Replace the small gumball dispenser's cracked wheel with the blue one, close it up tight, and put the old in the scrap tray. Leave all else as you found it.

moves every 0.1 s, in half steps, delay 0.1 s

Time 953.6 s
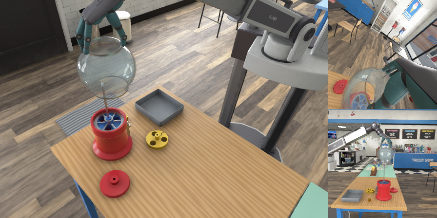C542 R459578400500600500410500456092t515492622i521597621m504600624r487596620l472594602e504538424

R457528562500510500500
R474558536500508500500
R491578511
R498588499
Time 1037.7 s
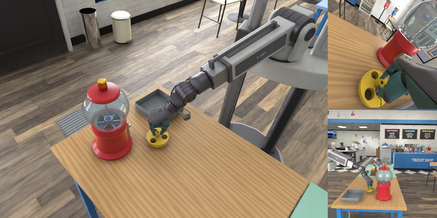C542 R499689421500600500403500476000t515532622i516563622m507532574r492528567l484531558e546631442

R499424523500470500500m500500497r500500497l500500499
R496452553500468500500
R496478579500466500500
R495492592500466500500m500501498r500501497
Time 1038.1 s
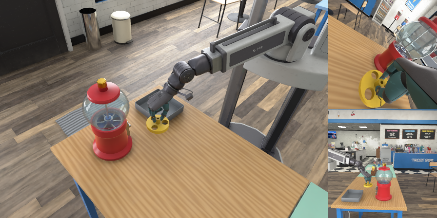C542 R499677429500600500410500456000t515532622i516563622m507532571r492528565l483531557e545622450

R495502599500468500500
R495508599500468500500
R495512599501466498500
R494514597503468499500
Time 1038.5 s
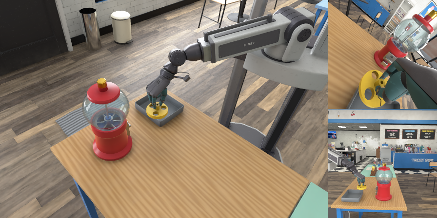C542 R498678451500600499424500435001t515532622i516563622m507533570r492529564l483531556e541622472

R494516585502472501500
R497516563502478501500
R499510538503486499500
R500504514
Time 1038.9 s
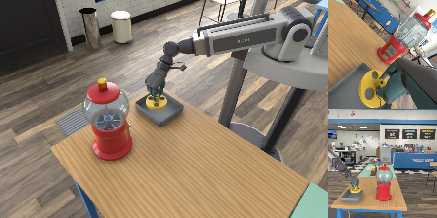C542 R497681467500600500437499422001t515532622i516563622m507533570r492529564l483531556e536625490

hold
R499500497
hold
R499510497
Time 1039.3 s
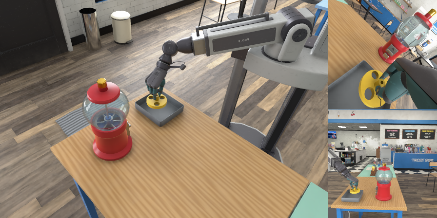C542 R497682469500600500438500421001t515532622i516563622m507533570r492529564l483531556e535625491

R499530497
R501544498
R501548498
R499548497t501506498i501494499r500500499
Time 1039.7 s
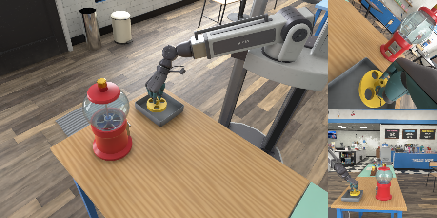C542 R497690469500600500438500421001t515532622i516563622m507533570r492529564l483531556e535632491

R499544497t500499500i500499500r500500501
R498530499500500500500i500501500r499500500
R500512500t500499500r500500499
R501502498i500501500r500500499
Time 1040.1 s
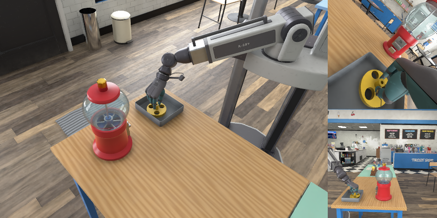C542 R497697469500600500438500421003t516531622i516565622m507533570r492529565l483531556e534638492

Rt500499500i500501500
Rt500495500i500505500m500500501r500500501l500500501
Rt500492500i500507500m500502505r500500503l499500505
Ri499507500m500501510r499502509l500499507
R498494499t500497500m500500510l500501507
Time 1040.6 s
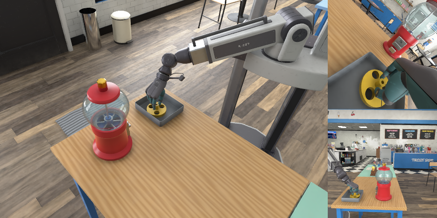C542 R497697468500600500438500421010t515526622i516569623m507533571r492529566l483531558e535638491

R498470499t500496500i499506500m500502509r499501506l500501504
R499444497t500493500i500508500r500501504l500501503
R501428498t500490500i500510500m499503505r500501504l500501506
R501418498t500489500i500511500l500501506
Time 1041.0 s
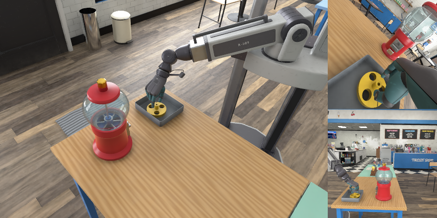C542 R497688468500600500438500421023t515519622i515579623m507535583r491531575l482531565e535629491

R499410497t500488500i500511499
R498410499t500488500i500511498m500500501
R498426499t500488500i500510498m500500501
R499448497t500489500i500510497
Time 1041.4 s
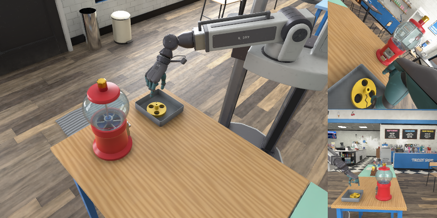C542 R497669469500600500438500421045t515504622i515593622m506536586r491532578l482532570e536614491

R499474497t500489500i500509497
Rt500491500
hold
hold
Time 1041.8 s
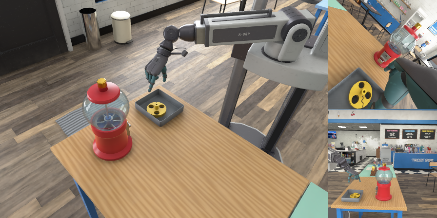C542 R497664468500600500438500421062t515493622i515602619m506536587r491532578l482532570e536611491

hold
hold
hold
hold
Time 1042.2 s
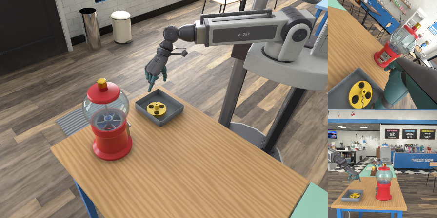C542 R497664468500600500438500421065t515490622i515603619m506536587r491532578l482532570e536611491

hold
hold
hold
hold
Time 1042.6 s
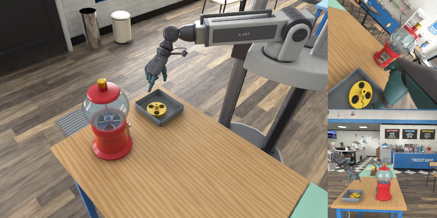C542 R497664468500600500438500421065t515490622i515603619m506536587r491532578l482532570e536611491

done
